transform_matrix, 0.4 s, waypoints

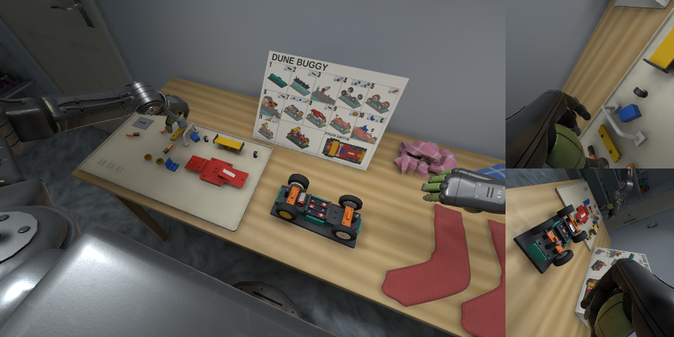R 475 -268 160, 43 17 -89, -7 99 15, 0, tips 21 44 80, 17 48 124, 6 43 75, -10 40 66, -22 39 60. L 520 490 87, 3 32 -95, -99 12 1, 40, tips 15 -9 124, 15 -84 125, 6 -44 74, -10 -41 66, -22 -39 60. Base. Head 22 55. Camera 89 28 626, 53 22 -82, 38 -93 0
right matrix: -0.902 -0.066 0.426 0.475 0.007 0.986 0.168 -0.268 -0.431 0.155 -0.889 0.160; gripper: 0.000; thumb: 0.021 0.044 0.080; index: 0.017 0.048 0.124; middle: 0.006 0.043 0.075; ring: -0.010 0.040 0.066; little: -0.022 0.039 0.060
left matrix: -0.118 -0.993 0.028 0.520 -0.939 0.121 0.323 0.490 -0.324 0.012 -0.946 0.087; gripper: 0.040; thumb: 0.015 -0.009 0.124; index: 0.015 -0.084 0.125; middle: 0.006 -0.044 0.074; ring: -0.010 -0.041 0.066; little: -0.022 -0.039 0.060
base: 0.000 0.000 0.000
head: 0.388 0.955

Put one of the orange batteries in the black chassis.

right thumb: 0.021 0.045 0.080; index: 0.017 0.047 0.125; middle: 0.006 0.044 0.075
left matrix: -0.124 -0.991 0.047 0.537 -0.912 0.133 0.389 0.586 -0.392 0.006 -0.920 0.068; index: 0.015 -0.085 0.125; little: -0.021 -0.039 0.060
